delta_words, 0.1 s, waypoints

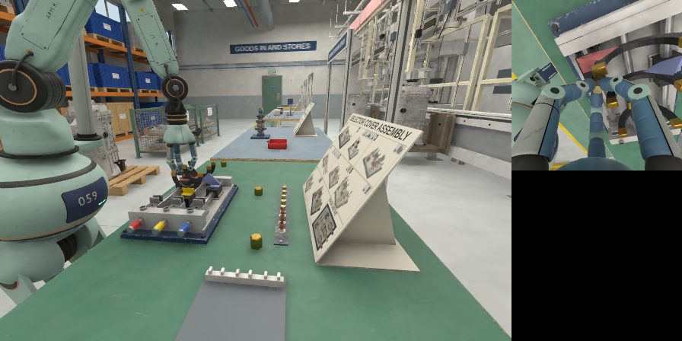R -243 224 742, -1 100 0, 53 0 -85, 7, tips 0 -10 146, 11 6 146, -10 5 146. Base. Camera 1120, 0 29 96, 100 2 0

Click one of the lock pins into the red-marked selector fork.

R left 3 down 3 away 1 tipaway 0 open 11t500522486i472484478m529485477 B500500500
